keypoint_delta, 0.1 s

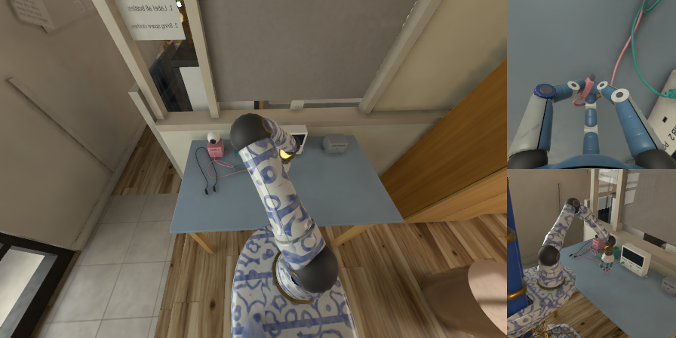R 118 734 509, -13 99 10, 37 -4 93, 3, tips 0 -18 145, 4 2 147, -5 2 147. Base. Camera 786, 0 80 60, 100 0 0

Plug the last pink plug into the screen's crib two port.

R510506497489502469486495534t500524486i465481465m535481466 B500500500
